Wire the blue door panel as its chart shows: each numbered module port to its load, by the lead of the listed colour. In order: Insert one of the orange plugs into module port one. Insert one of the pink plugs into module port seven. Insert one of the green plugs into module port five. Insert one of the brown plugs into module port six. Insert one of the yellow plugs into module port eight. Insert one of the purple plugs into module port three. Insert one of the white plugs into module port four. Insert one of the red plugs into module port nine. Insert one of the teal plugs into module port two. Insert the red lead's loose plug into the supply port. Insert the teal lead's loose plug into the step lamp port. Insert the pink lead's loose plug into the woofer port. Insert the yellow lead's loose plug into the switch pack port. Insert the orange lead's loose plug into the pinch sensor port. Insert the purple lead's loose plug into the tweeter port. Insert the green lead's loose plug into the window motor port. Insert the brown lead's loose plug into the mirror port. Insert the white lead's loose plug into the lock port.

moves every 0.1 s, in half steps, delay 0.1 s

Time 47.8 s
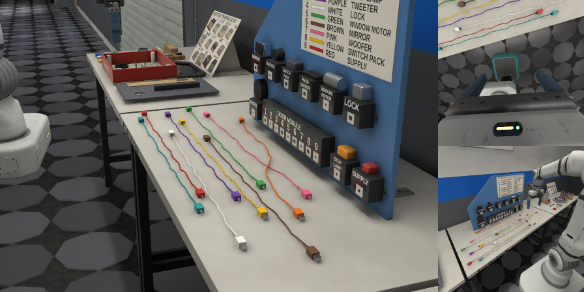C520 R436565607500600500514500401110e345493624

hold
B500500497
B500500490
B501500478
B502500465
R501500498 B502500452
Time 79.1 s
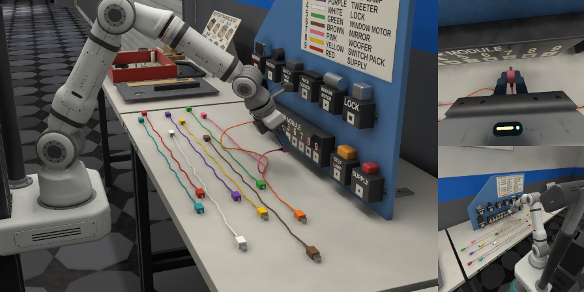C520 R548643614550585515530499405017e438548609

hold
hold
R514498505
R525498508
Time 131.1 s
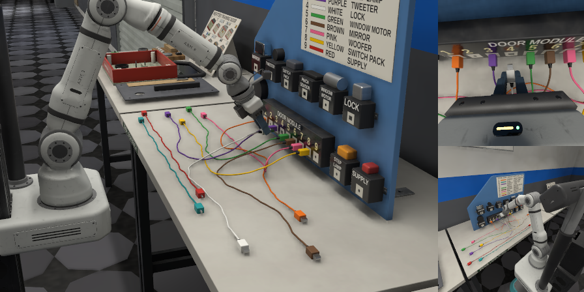C520 R537644645549586516531500405017e430545620

hold
hold
R500498500
hold
hold
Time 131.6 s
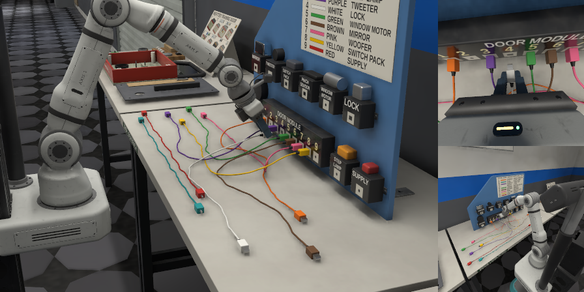C520 R537645646549586516530500405017e431545620

hold
R516498504
R529496507500502500500
R531498506
R524498506
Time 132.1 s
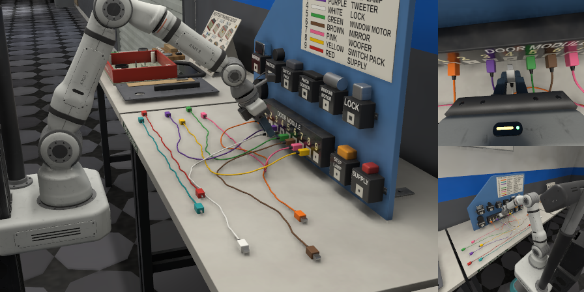C520 R540644646549586515530500405017e433546621

R520498507
R520498507
R520498507
R519498508
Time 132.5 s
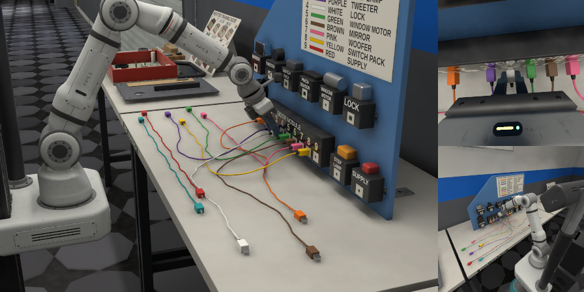C520 R544644647548586515530500404017e436548621

R520498507
hold
R509498504
R507498502
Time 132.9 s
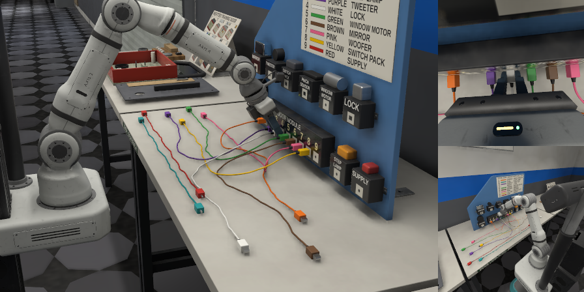C520 R545644648548587515530500404017e438549622

R502498501
R498498501
hold
hold
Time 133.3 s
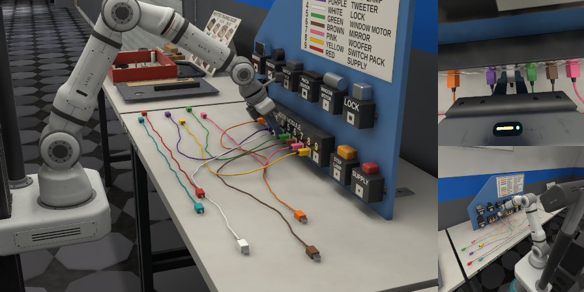C520 R545644648549586515530500404017e437548622

R498498501502500499513
hold
hold
hold
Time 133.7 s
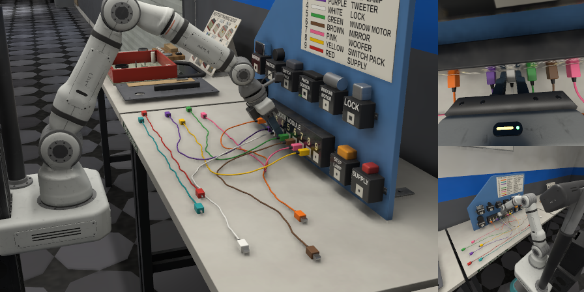C520 R545644648549586516529501404025e437548622

R498498499
R493482496500506500500
R483464492500512500500
R470444481500522500500
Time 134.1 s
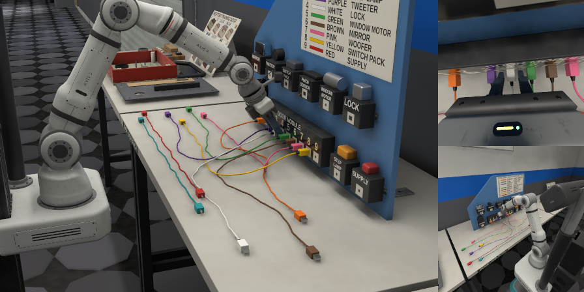C520 R544643647549586515528501404030e435548621

R459436469500530500500
R453444456500534500500
R453460446498536501500
R452480436499538502500
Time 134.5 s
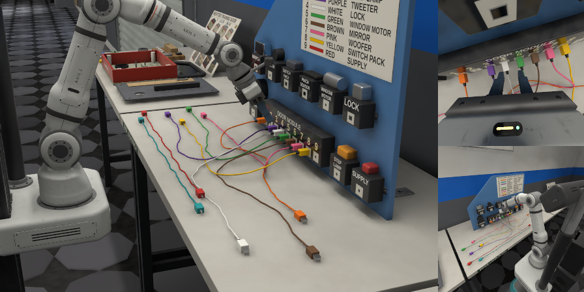C520 R535630640552585503505501400030e420541618

R450496428501538502500
R449506422500538500500
R448510421500536500500
R448512421498536501500
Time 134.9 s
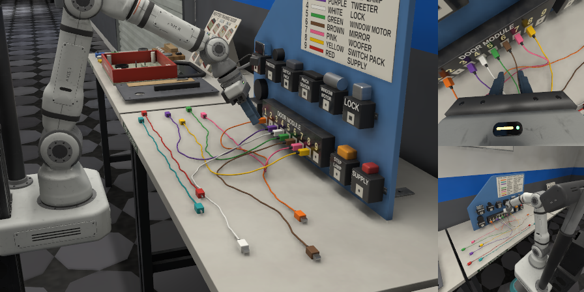C520 R526629626551586490480501402030e413539616

R448512421499538502500
R448512421501538502500
R448512421500538500500
R446512421498538501500
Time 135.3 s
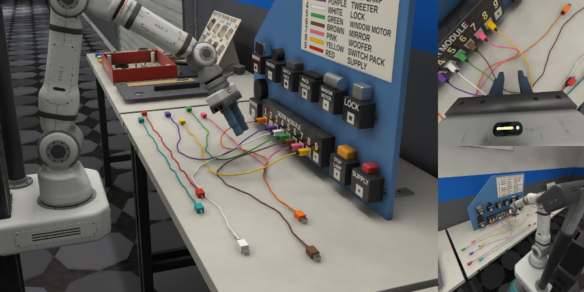C520 R515631609546586477454501411030e406538613

R446514421498536501500
R446512421500536500500
R446512421500538500500
R447512423499538502500
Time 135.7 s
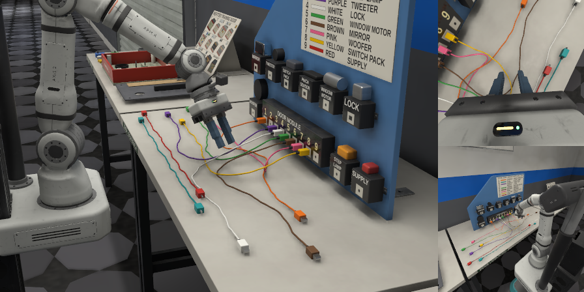C520 R503634592538586466432501427030e400537611

R447514425499536502500
R453522432500536500500
R460532440500534500500
R470546458498532501500
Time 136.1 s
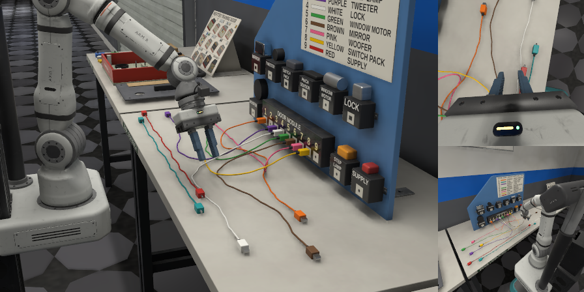C520 R492637576527586457415501448030e399537610

R480556472498530501500
R488554487500522500500
R495544495500514500500
R498524501500508500500
